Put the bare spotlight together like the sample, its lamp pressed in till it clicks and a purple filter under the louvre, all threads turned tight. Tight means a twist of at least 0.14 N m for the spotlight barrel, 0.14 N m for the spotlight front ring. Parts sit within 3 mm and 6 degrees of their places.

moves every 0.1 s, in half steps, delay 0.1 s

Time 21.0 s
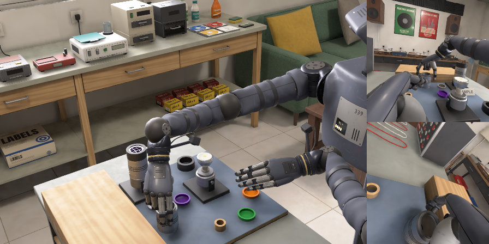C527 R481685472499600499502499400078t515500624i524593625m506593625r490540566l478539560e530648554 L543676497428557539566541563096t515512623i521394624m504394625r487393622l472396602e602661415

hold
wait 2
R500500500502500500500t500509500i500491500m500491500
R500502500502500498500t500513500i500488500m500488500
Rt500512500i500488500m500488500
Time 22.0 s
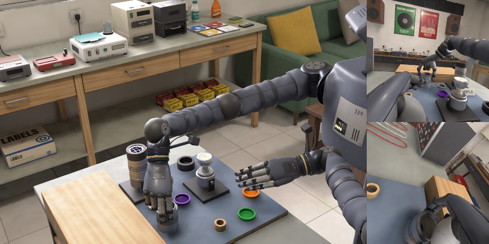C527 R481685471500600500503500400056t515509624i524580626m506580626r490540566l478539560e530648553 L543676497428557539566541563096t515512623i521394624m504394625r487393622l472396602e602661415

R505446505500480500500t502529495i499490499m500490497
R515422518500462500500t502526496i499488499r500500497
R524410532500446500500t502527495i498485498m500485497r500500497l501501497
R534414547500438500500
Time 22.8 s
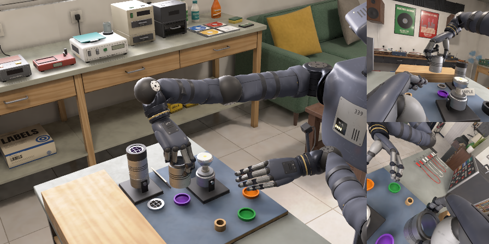C527 R494655490499600500572501430053t515513624i524580625m506581625r490540559l479540553e529632553 L543676497428557539566541563096t515512623i521394624m504394625r487393622l472396602e602661415

R559464583502436498500e485482567
R561476585502436498500e490468583
R559488583502440498500r500501499l500501499e494454586
R543504564501454496500e501466565
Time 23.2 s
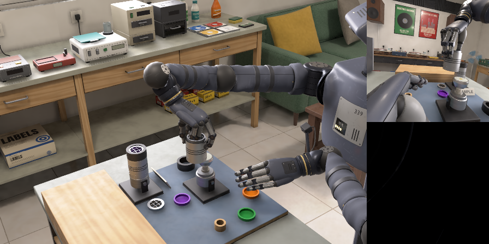C527 R507650508499600500596501471053t515513624i524580625m506580625r490541557l479540552e527625570 L543676497428557539567541563096t515512623i521394624m504394625r487393622l472396602e602661415

R527514538501470496500e502484536
R513512516502484498500r500501499l500501499
R503506506
hold
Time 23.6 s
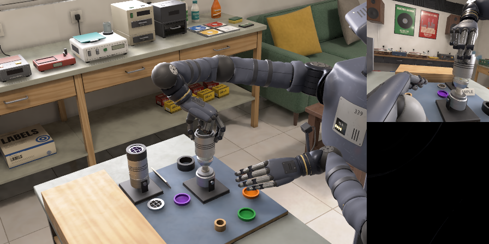C527 R510652513500600500599500485053t515513624i524580625m506580625r490542556l478541551e527623575 L543676497428557539566541563096t515512623i521394624m504394625r487393622l472396602e602661415

hold
R502506500
R502514500
R500526500502500500500
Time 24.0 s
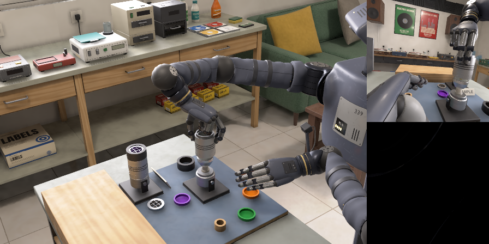C527 R510653513500600500599500485053t515513624i524580625m506580625r490542556l478542550e526624576 L543676497428557539566541563096t515512623i521394624m504394625r487393622l472396602e602661415

R500538500
R500546500
R500548500
R500542500e499516508
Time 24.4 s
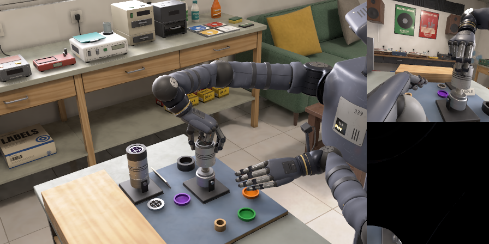C527 R510663513500600501599500485053t515513624i524580625m506580625r490542556l478542550e526629577 L543676497428557539566541563096t515512623i521394624m504394625r487393622l472396602e602661415

R500534500e499510506
R500522500
R502514500498508500500
R502508500500544500500
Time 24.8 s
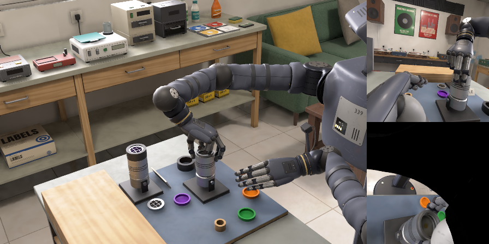C527 R510669513500600501598500483053t515512624i524580625m506580625r490542556l478542550e526631578 L543676497428557539566541563096t515512623i521394624m504394625r487393622l472396602e602661415

R502504500500584500500e506506580
R500504502500602500500
R500502502500604500500e522498604
R500504502500606500500
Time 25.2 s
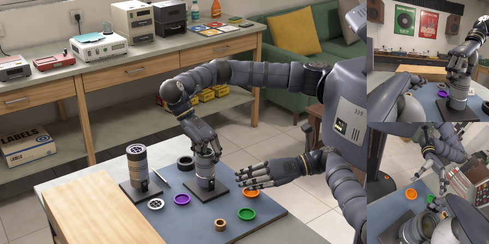C527 R510669513500600501564501423052t514512624i524580625m506580625r490542556l478542550e528631597 L543676497428557539566541563096t515512623i521394624m504394625r487393622l472396602e602661415

R500504502498604500500
R500502502498598500500e528478566
R500504502500592500500e527460552
R502504502500586500500
